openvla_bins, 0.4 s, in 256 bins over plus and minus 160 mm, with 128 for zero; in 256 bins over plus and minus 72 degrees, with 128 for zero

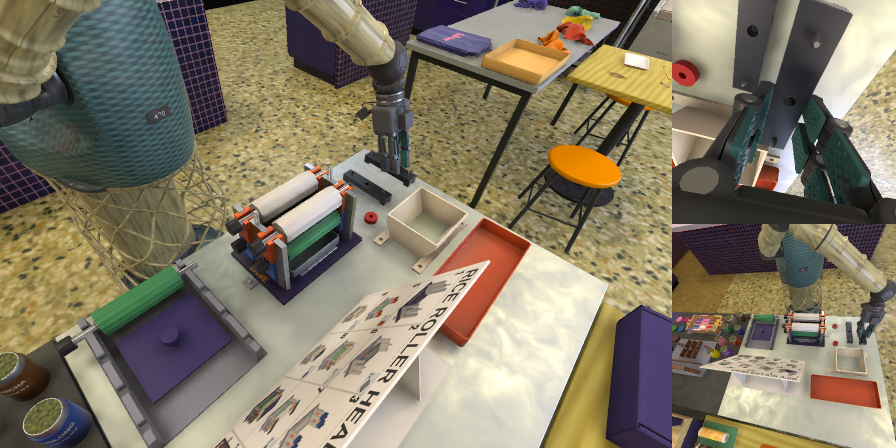R 147 -153 828, 17 81 56, 69 -50 53, 30. Base. Camera 1432, 5 -68 -73

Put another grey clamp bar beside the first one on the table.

136 135 149 128 128 128 0 128 128 128
